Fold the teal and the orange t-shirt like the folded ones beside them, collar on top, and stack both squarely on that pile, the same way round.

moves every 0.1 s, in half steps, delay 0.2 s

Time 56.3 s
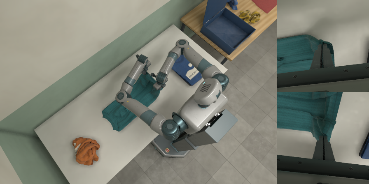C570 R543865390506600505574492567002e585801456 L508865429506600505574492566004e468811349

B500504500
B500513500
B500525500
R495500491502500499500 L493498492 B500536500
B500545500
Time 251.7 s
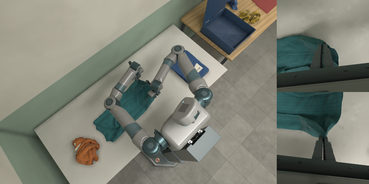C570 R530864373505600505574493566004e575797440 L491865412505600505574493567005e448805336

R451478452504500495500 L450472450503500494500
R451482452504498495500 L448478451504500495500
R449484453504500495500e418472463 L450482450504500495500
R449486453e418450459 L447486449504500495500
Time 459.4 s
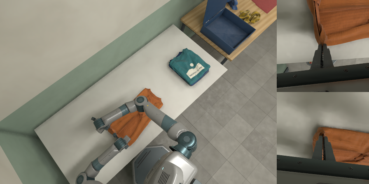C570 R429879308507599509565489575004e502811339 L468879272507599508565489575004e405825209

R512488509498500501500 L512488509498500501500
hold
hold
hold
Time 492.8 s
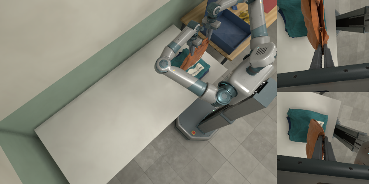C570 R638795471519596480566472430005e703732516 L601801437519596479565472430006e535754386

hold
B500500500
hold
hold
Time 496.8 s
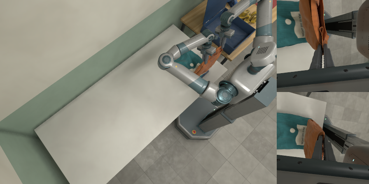C570 R666803456523594474563465430005e722729517 L629808422524594475563465430006e542757396

R514520481e495498498 L514520481498500496500
R513520482498500496500e493496499 L511520483
R511520483e491498500 L509520484496502497500
R510518485499500498500e493500499 L510518485
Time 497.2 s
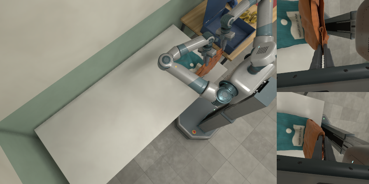C570 R669806453525593473562463431005e722728517 L632811420525593473562464431006e542760397

R508516489e496502500 L509516488
R508514489497500499500e496502502 L508514489499500498500
R507512492 L506512490
R506508490 L504510491
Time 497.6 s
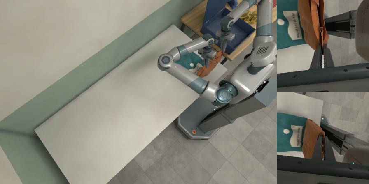C570 R670809451526593472562462431005e721727517 L633815418526592472562462431006e542762398

R504506491 L503508494
R503504494 L503504494
hold
L502500495
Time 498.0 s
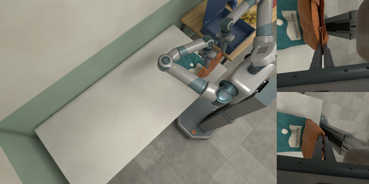C570 R671812450526592471562461432005e720727517 L634817417526592472562461431006e542764398

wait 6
R500498496
hold
hold
R500500496
R500500496499500498500 L503500496499500498500
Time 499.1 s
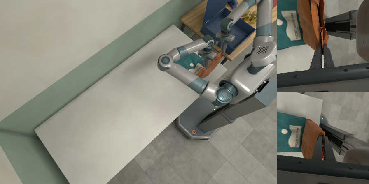C570 R671812450526592471562461432005e720728517 L634817417526592472562461431006e542764398

R502502495 L503502496
R503504494 L504504495497500499500
R503506494499502498500 L503506494497500499500
R505508493498502496500 L505508493496500497500
R506510494e494506501 L506510494
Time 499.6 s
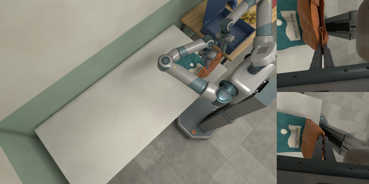C570 R671812450526592471562460432005e720728517 L635818417527592471561461432006e542765398

R506514494495500496500e495508503 L506512494495500496500
R504516495495500496500e491514505 L506514494495500496500
R503518496495500496500 L504518495495500496500
R499522498 L502520499
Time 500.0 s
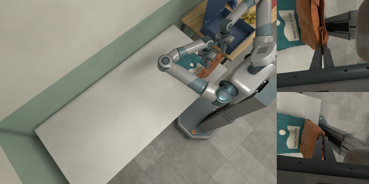C570 R672814449528591469561459432005e719729517 L635820416528591469561459432006e542767398

R495524503498500496500 L496522502498500496500
R490528510 L490526508
R484530516 L484528513499500498500
R479532523499500498500 L479532521e496520493
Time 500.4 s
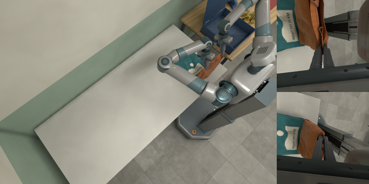C570 R672818449530590467560456433005e717732519 L636823416530590467560456433006e542771398

R474534528 L475532525497500499500
R473536529 L473534529
R471536530 L472534527
R471538530500500500500e475524509 L472536527
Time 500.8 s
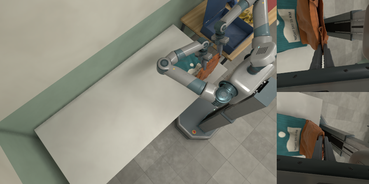C570 R670823452531589467559455434005e715736520 L633827419530589467560455434006e541774397

R471536530e474522507 L472536527
R469536531500500500500 L473534529
R469536531 L473534529499500498500
R470536533499502498500 L472532532
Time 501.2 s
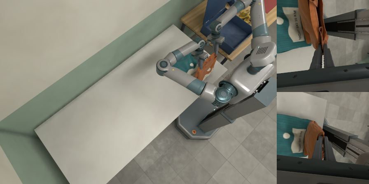C570 R664830458531589466559454434005e712740521 L628834424531589465560454434006e541778396

R468534534 L471534530
R470534533 L471534530
R470534533500500500500 L471532530
R472536532 L473532529
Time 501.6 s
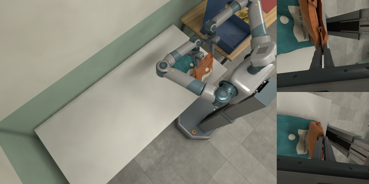C570 R659836464532588465559453434005e708744522 L623840430532588465559453435006e541782395

R472536532 L473532529
R469536531499500498500 L473532529499500498500
R469534531 L471532530
R469534531499500498500 L473534529
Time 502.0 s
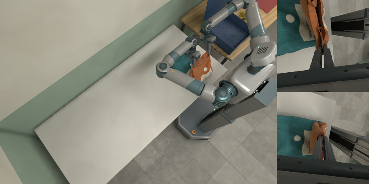C570 R654842470532588465558453434005e705749523 L619845435532588465559453435006e541785395

R471536530499500498500 L473534529499500498500
R472536532 L473534529
R474536531497500499500e467524498 L473532529499500498500
R472536532e467528498 L473532529499500498500
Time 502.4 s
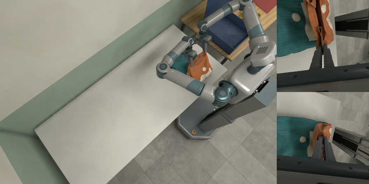C570 R649848475533587464558451435005e700753523 L614851440533587464559451435006e542789396

R471536530499500498500e464530497 L473532529
R471536530499500498500e466530496 L472534527497500499500
R471534530499500498500e463532495 L474532528
R473534529499500498500 L474532528499502498500
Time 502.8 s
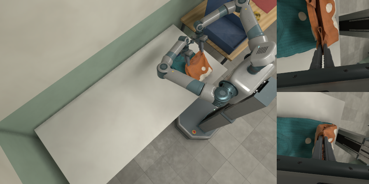C570 R645853480534586463558450436005e696758523 L610856445534587463558450436006e544792397

R473534529499500498500 L474532528499500498500
R474536528499500498500 L473532526499500498500
R473534529499500498500 L475532525499500498500
R474534528499500498500 L475532525499500498500
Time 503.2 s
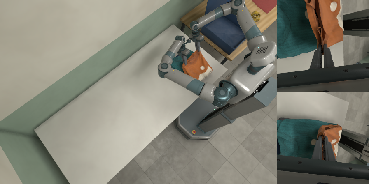C570 R640860486535585462557448436005e691762522 L605862450534586462557448436006e546794399

R474534528497500499500 L475532525496500497500
R475534525496500497500 L477532524496500497500
R476534527495500496500 L479532523495500496500
R477536524495500496500 L479532523495500496500
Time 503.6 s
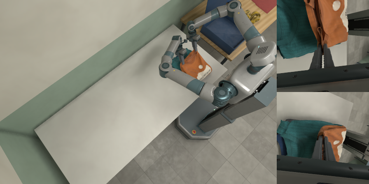C570 R635866491536585461556447437005e686768521 L601867455536585460557447437006e549797402

R477536524494500494500 L478532522495500496500e532512533
R477536524494500494500 L478532522494500494500
R479534523494500494500 L479532521494500494500
R478532522495500496500 L479528521494500494500
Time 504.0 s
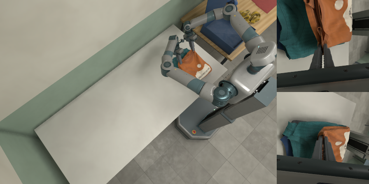C570 R631872495538582458555443439005e680775519 L597873459538582458555443439006e553800406

R479528521495500496500 L481524520
R481522520499500498500 L483520519
R483518519503500501500 L484516516502500504500
R484514516506500503500 L484512513506500506500
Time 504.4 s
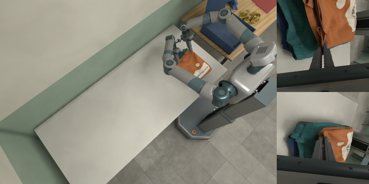C570 R627877499541579455553439441005e674782516 L594878463541579455553439441006e559803411

R485512515508500507500e482500492 L486510512508500507500
R486510512508500507500e487500493 L488508511509500509500
R488508511508500507500 L490508510509500509500
R491508509508500507500 L492508507508500507500
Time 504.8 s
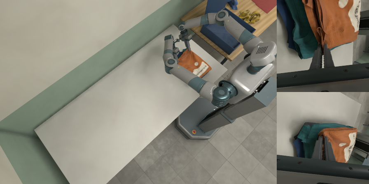C570 R624881502540581456554441440005e671784514 L591881466539581456554441440006e561803412

R493510508508500507500 L494508506507500505500
R494508506 L495508503505500504500
R495508503505500504500 L495506503505500504500
R496506502505500504500 L496506502505500504500
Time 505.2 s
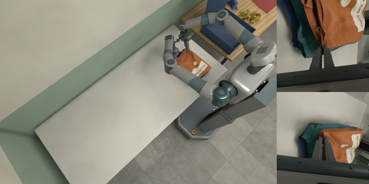C570 R623882504537584460556445437005e671783514 L590882467536584460556446438006e560803412

R498504501 L496504502
R500502500 L497502499
L499502498
R500500500501500502500
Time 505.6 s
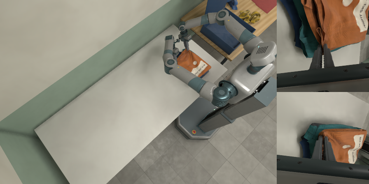C570 R622884505535586462557449436005e671783515 L589884468534586462558449436006e560803412

hold
L501498497501500502500
R501498497
hold
